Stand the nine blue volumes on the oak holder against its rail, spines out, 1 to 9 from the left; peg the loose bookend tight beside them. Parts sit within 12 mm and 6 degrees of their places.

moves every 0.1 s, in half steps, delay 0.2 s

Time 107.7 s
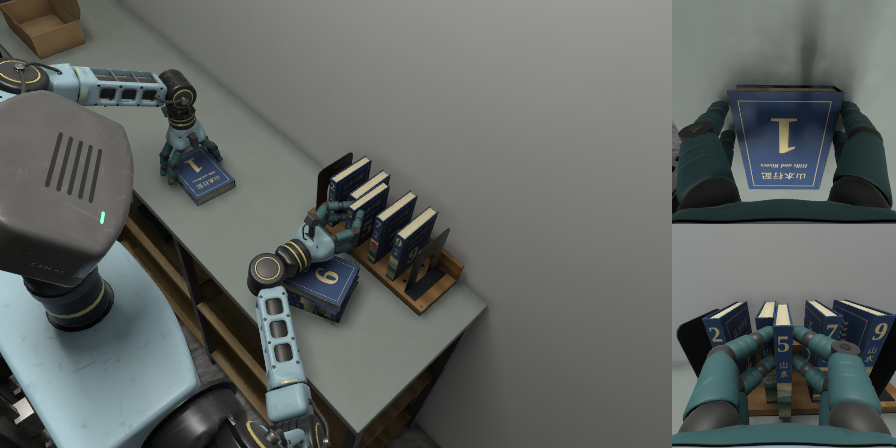C552 R520705417573500568568501427012t518485630i519514630m481514631r481485630e497711305 L425734477500600500577500564112t519566631i519434631m481434631r481566631e372649430

Rt500503499i500494498m500494498r500505498 Lt500488500i500513501m500512500r500487501
R499500496t500499500i500501500m500501500r500499500 Li500511500r500489500
R495500493t500497500i500503500m500503500r500497500 Lt500497501i500507502m500507502r500492502
R481502483t500495500i500505500m500505500r500495500 L500494498t500484504i500530504m500529505r500471504
R465502476t500482500i500519500m500519500r500483500 L500486498t500470504i500551500m500550501r500451500
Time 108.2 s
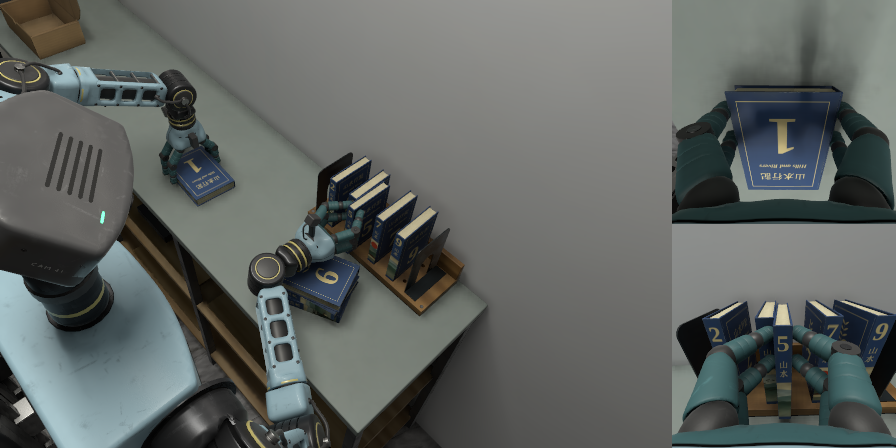C552 R520705417573500568568501427014t518484630i519515631m481515631r481484631e497711305 L425734477500600500577500564102t519559631i519440631m481440631r481559631e372649430

R453506488500498500500t500485501i500517500m500517500r500485500 L500464498t500465502i500556496m500555497r500444496
R448508507t500490501i500512500m500512500r500489500 L501436496500502500500i500555496
R457508520500496500500 L511394492500506500500
R469506522 L520358484500512500500
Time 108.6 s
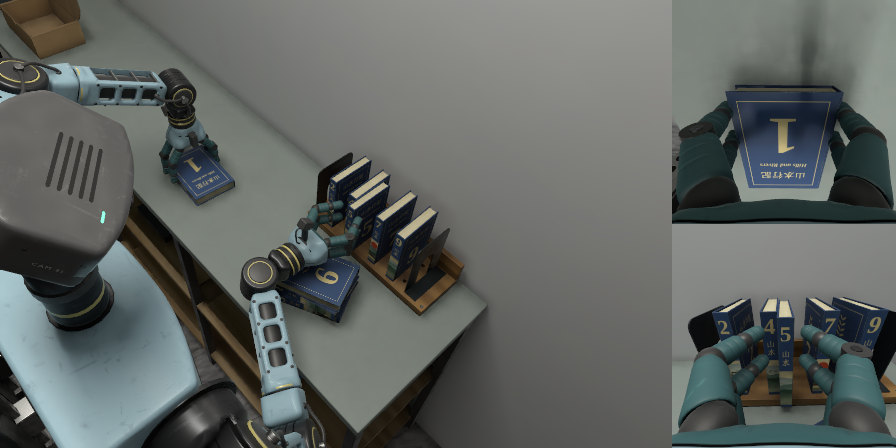C552 R516705415573500568568501427043t518470631i519528631m481529631r481472631e495712304 L425733478500600500577500564099t519558632i519442632m481442633r481558632e372649430

R491504520 L542320472500524500500
R510500521 L562296457500538500500
R522498523 L589284440498556500500
R526498524 L615286425498572500500e569432521
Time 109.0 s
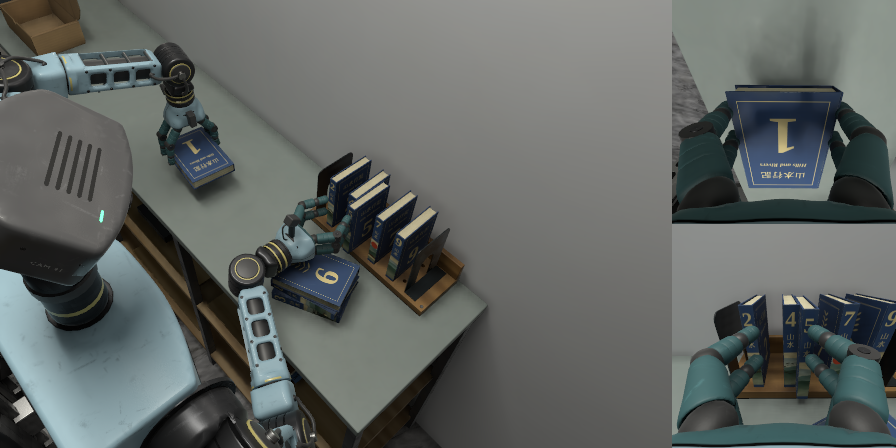C552 R510707419572500569569500428050t518467631i519533631m481533631r481468631e492711307 L428714476500600501580499560099t519558632i519442632m481442633r481558632e368646428

R522500519 L640308409498588500500
R516500511 L661336397498602502500
L673378387500610502500
R499498496e509496503 L680416381498614500500
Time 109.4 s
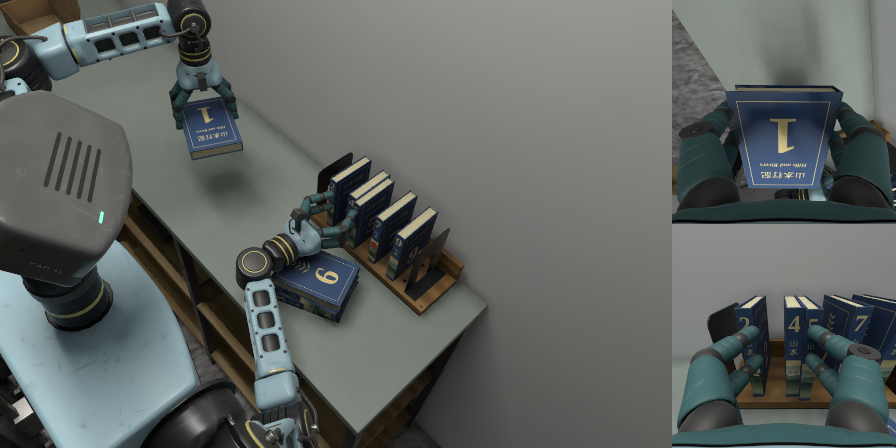C552 R514707423572500569569500428050t518467631i519533631m481533631r481467631e492710310 L444681466500600501596499529099t519558632i519442632m481442633r481558632e377637431

R485498484500498498500 L684452379498616500500
R469498473497498494500 L684476379498616498500e661466482
R458500467487496482500 L680490381498616498500e663474468
R454498467478494467500 L673496385498616498500
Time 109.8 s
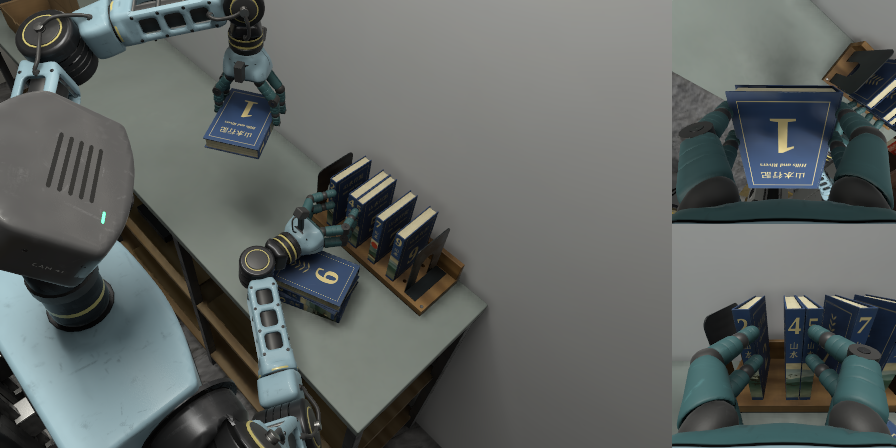C552 R514707423572500569569500428050t518467631i519533631m481533631r481467631e493710310 L471666450499600501595501470099t519558632i519442632m481442633r481558632e399627432

R450498470463490450500 L654498396498618498500
R445494473452486433500 L636500409498618498500
R441476474444482420500e530504474 L609500426498616498500
R437448474438480413500e537500479 L581500443500614498500
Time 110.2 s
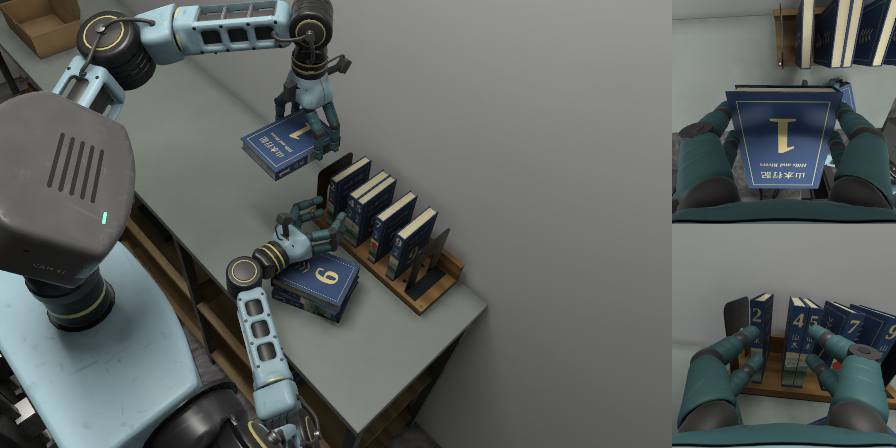C552 R507707419570497572570483431050t518467631i519533631m481533631r481467631e493711306 L498664433499600501559501419099t519558632i519442632m481442633r481558632e424624427

R437410474436480412500e543494489 L554500460500606498500
R437378474436482410500e543486503 L530498476500596498500
R443354477436480410500e548476520 L514498487500580498500
R452344480438480411500e550466540 L505498493500564500500
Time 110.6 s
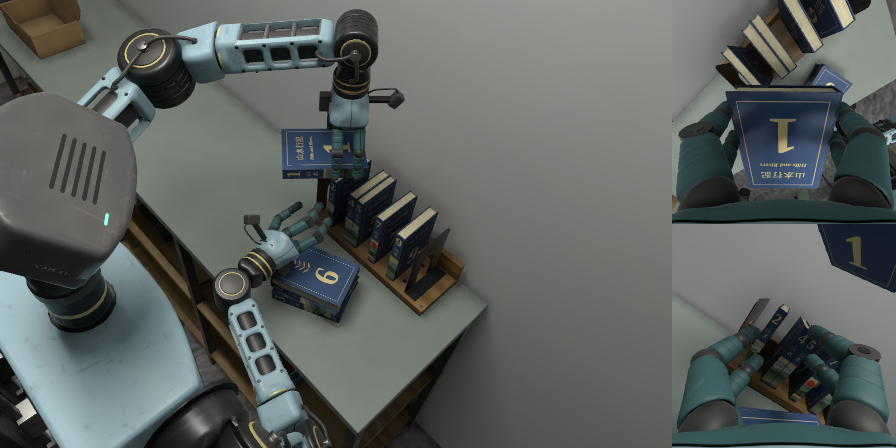C552 R498700415560493580558434451050t518467631i519533631m481533631r481467631e498712303 L513665423499600500501500400099t519558632i519442632m481442633r481558632e438625419

R465356488444482420500 L499498496500546500500
R479380498454484433500 L500498498500530500500
R496416513467490451500 L498498498500516500500
R509450529480492469500
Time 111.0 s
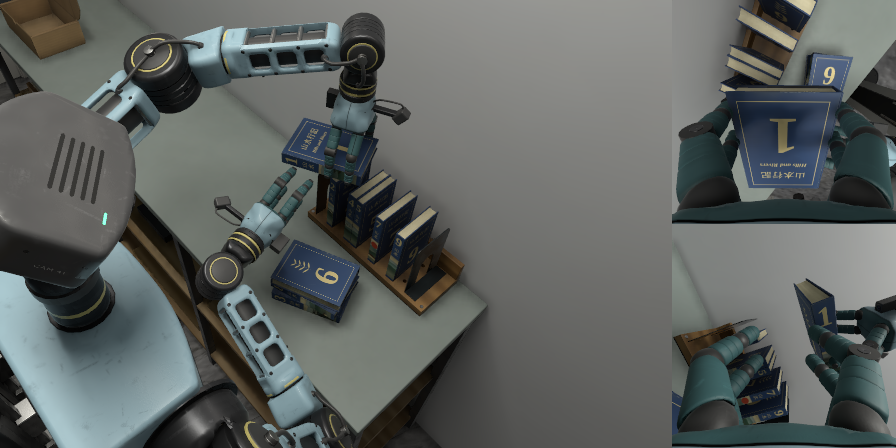C552 R490678412549497587522404484050t518467631i519533631m481533631r481467631e505707307 L515665422500600500462500407099t519558632i519442632m481442633r481558632e440626418

R517476538489496484500
R519490539
R515496530
R509496519
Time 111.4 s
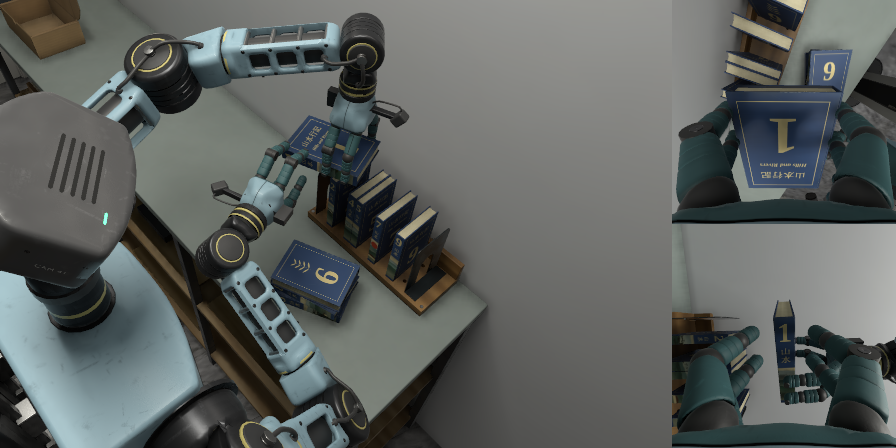C552 R490667416544500590501400499050t518467631i519533631m481533631r481467631e509702314 L515665422500600500456500410099t519558632i519442632m481442633r481558632e440626418

hold
hold
L499496496
hold
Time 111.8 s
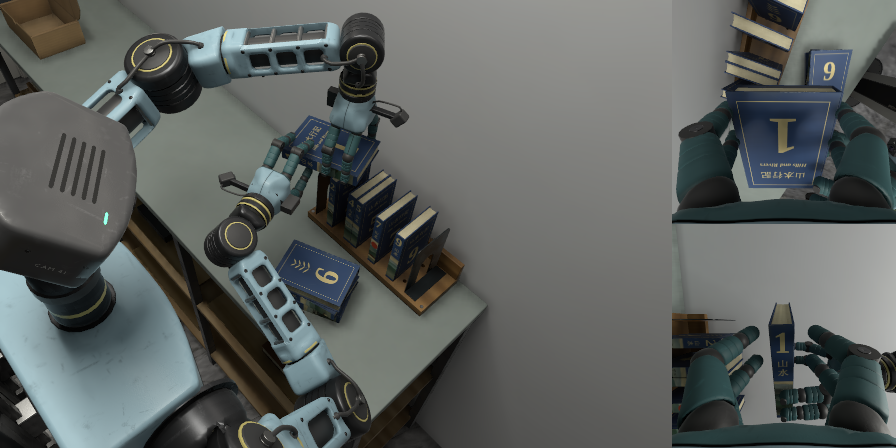C552 R492667420544500590500400500050t518467631i519533631m481533631r481467631e510700316 L515665422500600500456500410099t519558632i519442632m481442633r481558632e440626418

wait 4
L497498496
L495498497
hold
hold
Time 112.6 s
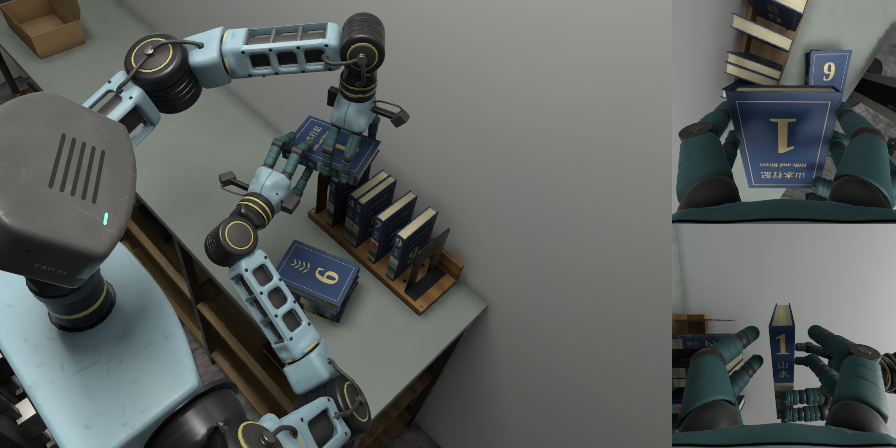C552 R492667420544500590500400500050t518467631i519533631m481533631r481467631e510700316 L515665422500600500456500410099t519558632i519442632m481442633r481558632e440626418

hold
hold
Rt500512500i500488500m500488500r500512500
R497500496500498498500
Rt500513500i500488500m500488500r500512500
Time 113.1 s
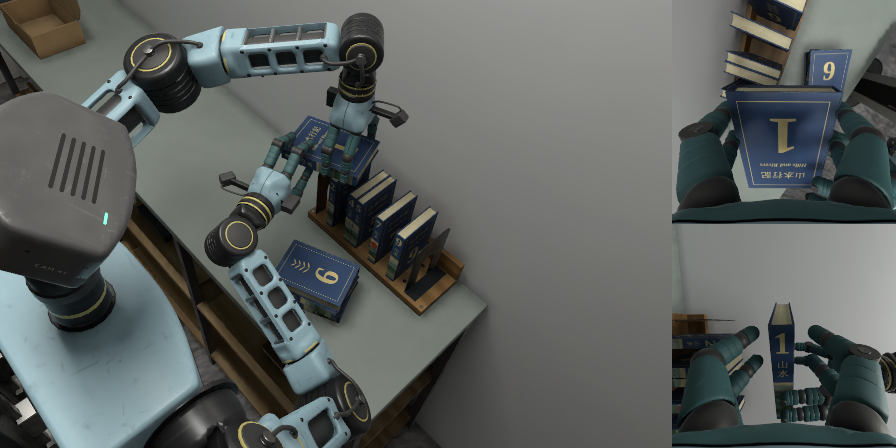C552 R492667420544500590500400500050t518467631i519533631m481533631r481467631e510700316 L515665422500600500456500410099t519558632i519442632m481442633r481558632e440626418

R497500496499498496500t500506500i500489500m500488500r500511500
R497500496500498498500t500506500i500495500m500495500r500504500
Rt500501499i500495500m500494500
Rt500507497i500492497m500492497r500508497
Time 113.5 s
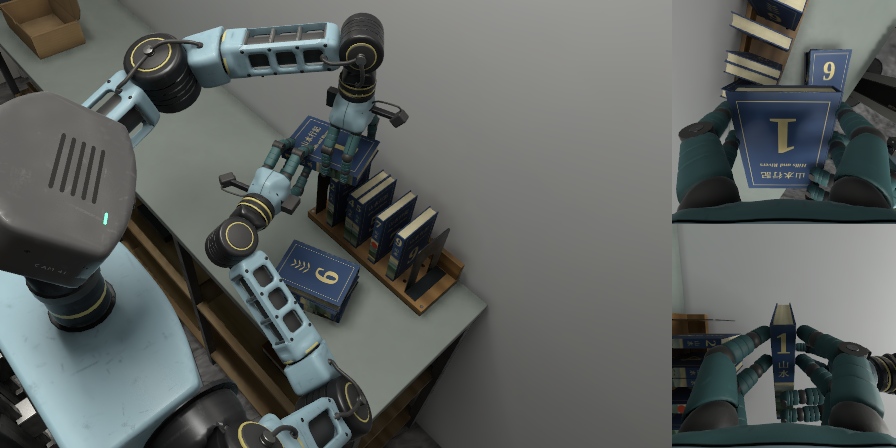C552 R492667420543500590499400500023t518480632i519520631m481520631r481481631e510700316 L515665422500600500456500410099t519558632i519442632m481442633r481558632e440626418

Rt500512495i500484493m500483493r500517493
Rt500516493i500477489m500477489r500524489
Ri500478490r500522490 Lt500465502m500552497
hold
Rt501515495
L500498498t500474503i500542501m500540501r500458501
L500496498t500491502i500514503m500513503r500486503
L499492496t500501500i500499500m500499500r500501500
Re487510496 Lt500503500i500497500m500497500r500503500
Re470520491 Lt500504500i500496500m500497500r500504500
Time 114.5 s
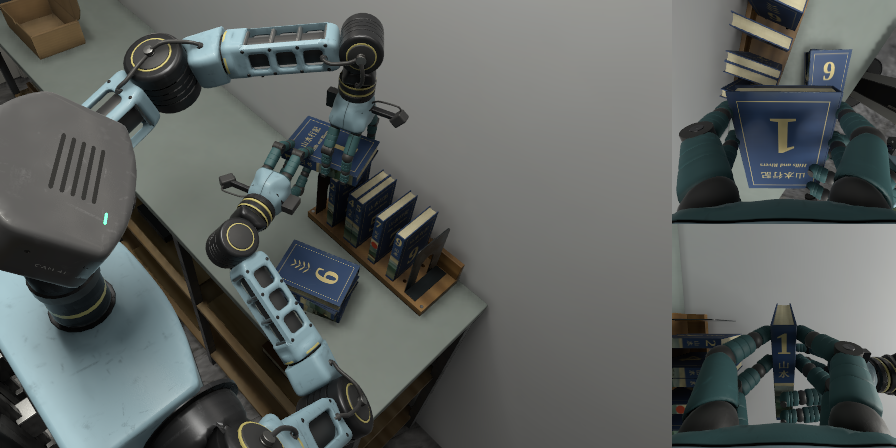C552 R492667420543500590499400501018t519483631i519517631m481517631r481483630e511700316 L515665422500600500456500410100t519559632i519442632m481442632r481559632e440626418

Re459526489 L498488498
L500458500t500502500i500498500m500498500r500502500
R500496498505502503500 L503424504t500502500i500498500m500497500r500502500
R502494502510504512500 L502398514i500498499m500497499
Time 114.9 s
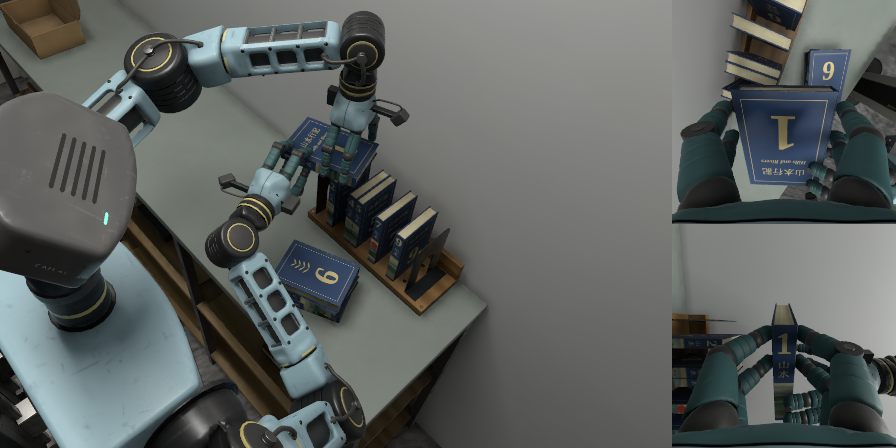C552 R492667420542500591499400501018t519483631i519517631m481517631r481482630e507703315 L515664422500600500456500410109t519563632i519437632m481438632r481563632e440625418

R505492505519506525500 L494396525t500502499i500498499
R508490511532510541500 L469422542r500501499
R509488517542512558500 L437452556
R510486525552516568500e455500522 L397476573i500499500m500499500e409482562
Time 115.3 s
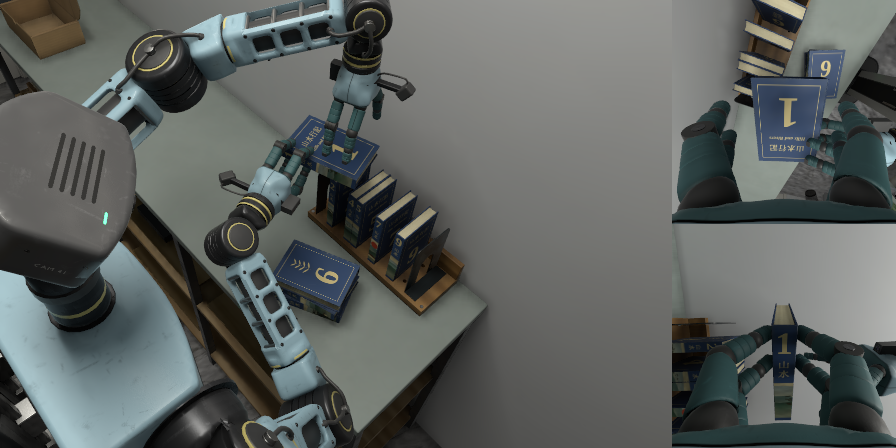C552 R492667421544499590505400497018t519483631i519517631m481517631r481482630e503704315 L515651424500600500456500410112t519565632i519435631m481435632r481565632e444620412

R511486529558518575500e480482538 L363490587e373486577
R514486532561520581500e494468548 L342496594e350484573
R516486532561520583500e508458556 L330502595e346496561
R517488529563518584500e514448558 L330504595e352508548
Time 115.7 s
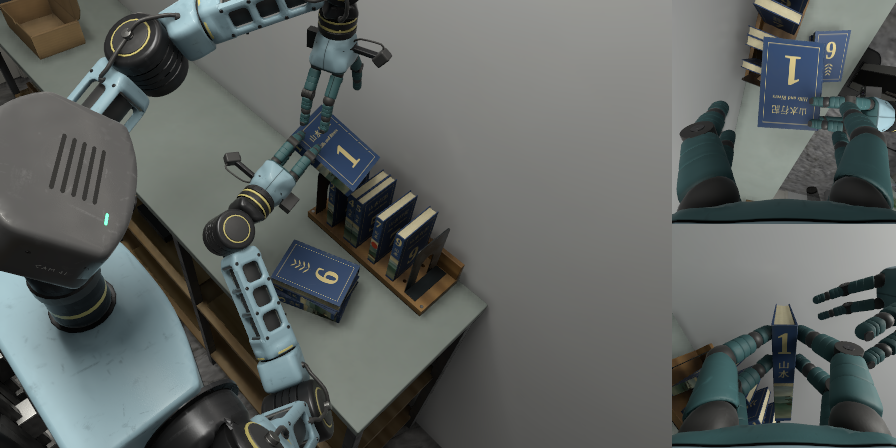C552 R495665424552494585537412471018t519483631i519517631m481517631r481482630e496705318 L503645435501600501456501410112t519566631i519434631m481434631r481566631e433617419

R519492527563518582500e519442560 L333512590e362522538
R517494526560518579500e516440556 L350532581
R516494522555518574500e511442551 L372552569
R511496516545514561500e507450541 L403570551
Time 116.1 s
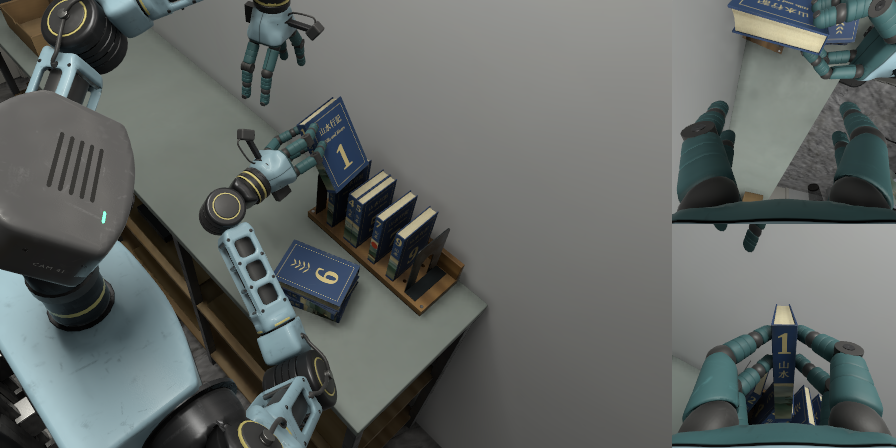C552 R497664430564494577565450442018t519483631i519517631m481517631r481482630e498698326 L477645451501600501456501410112t519566631i519434631m481434631r481566631e408617428

R508496511535510547500e505462530 L435572534
R507496505521506529500e503476518 L462556517
L483534505
R502496498505502505500t499514495m501478490r501522491
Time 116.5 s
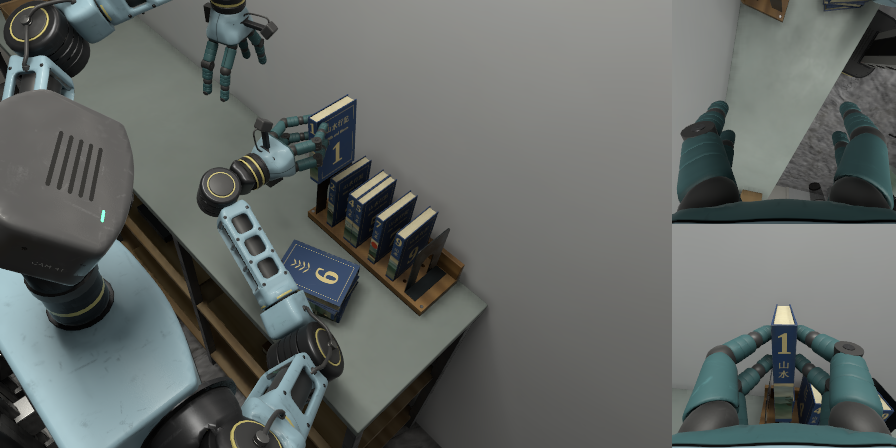C552 R500664433571499570570492429018t519483631i519517631m481517631r481482630e499690333 L459655461501600500456501410112t519566631i519434631m481434631r481566631e393624431

Rm501478490r501522491
Ri501477490m501478490r501522491
hold
hold
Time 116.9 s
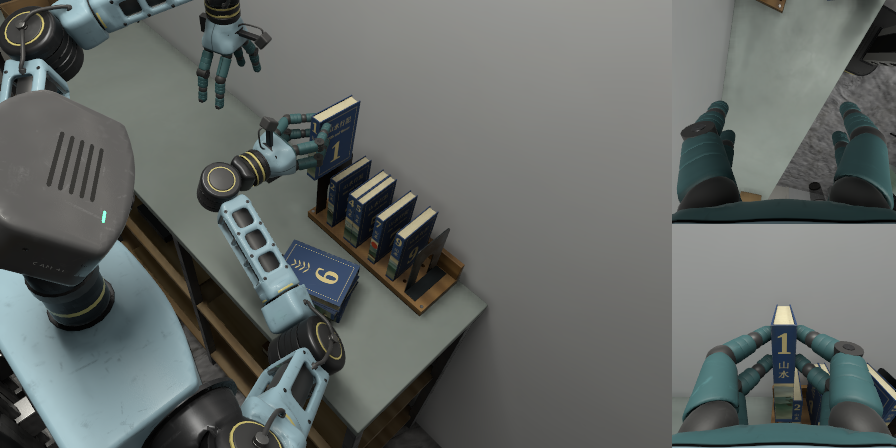C552 R500664434573500569569500427018t518483631i519517631m481517631r481483630e499688335 L457659462500600500456500410112t519566631i519434631m481434631r481566631e390626431

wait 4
L501498496
hold
hold
hold
R499510496
R502526498
R502558500502500498500
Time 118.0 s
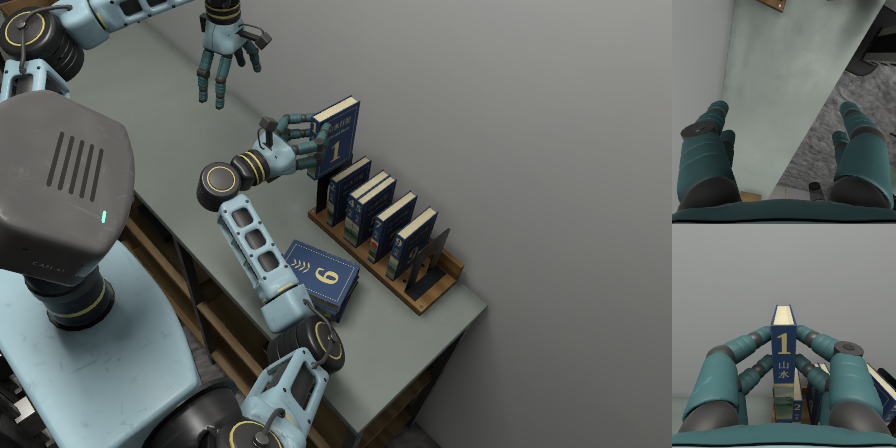C552 R500664434573500569569500427018t518483631i519517631m481517631r481483630e499688335 L457659462500600500456500410112t519566631i519434631m481434631r481566631e390626431

R505588503e499522482
R507616505e497526480
R507630505e493526481
R507634505e492518487
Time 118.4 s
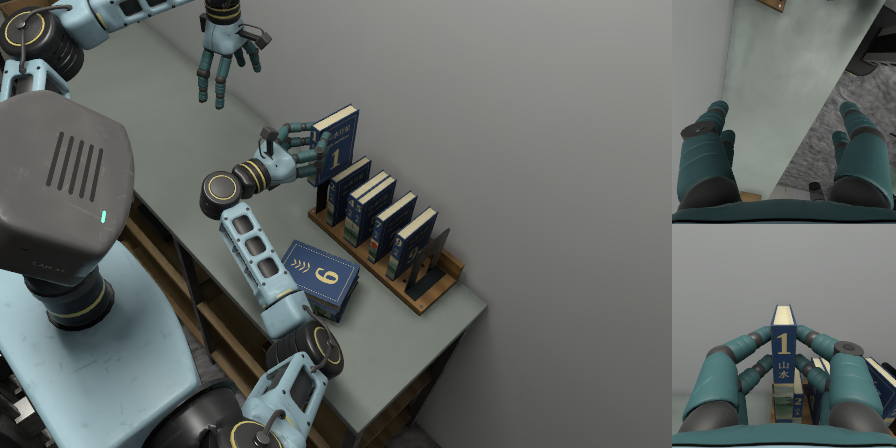C552 R500671434573500569569500427018t518483631i519517631m481517631r481483630e499691333 L457659462500600500456500410112t519566631i519434631m481434631r481566631e390626431

R505628505e493506497
R503606504e497494505
R502582502e498488511
R502554500e500488510
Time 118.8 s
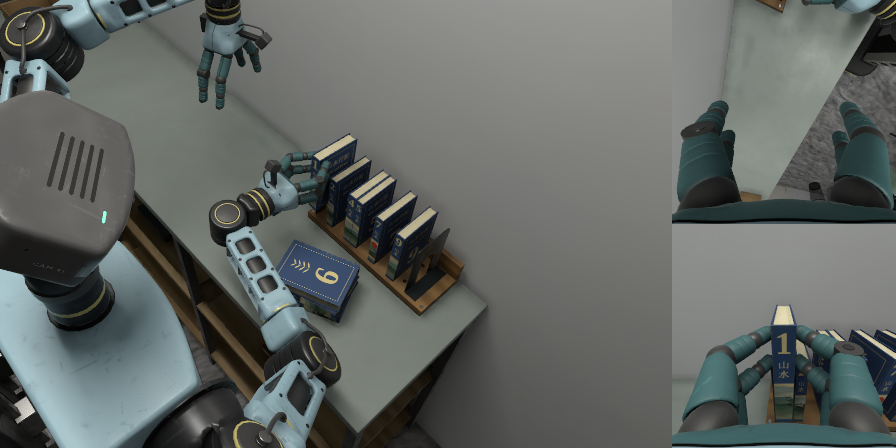C552 R501692436573499569569500427018t518483631i519517631m481517631r481483630e498694330 L457659462500600500456500410112t519566631i519434631m481434631r481566631e390626431

R502536498e500490510
Re499492506
R501510496
hold
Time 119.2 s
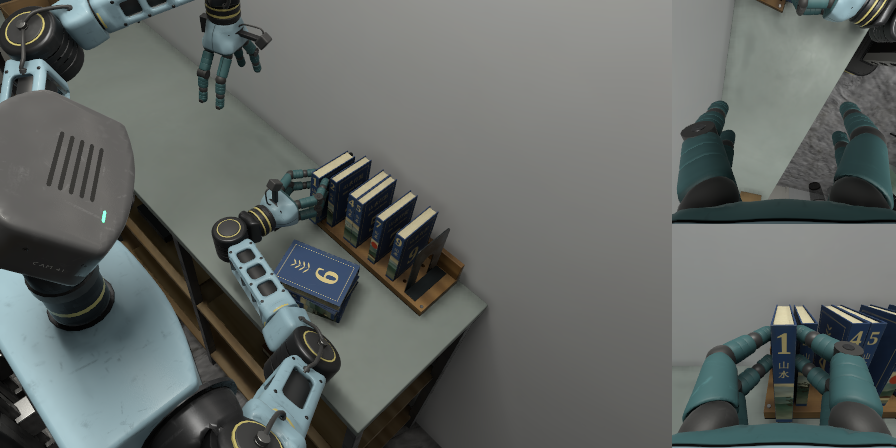C552 R502703437573499569569500427018t518483631i519517631m481517631r481483630e498692332 L457659462500600500456500410112t519566631i519434631m481434631r481566631e390626431

hold
R502500498
hold
hold
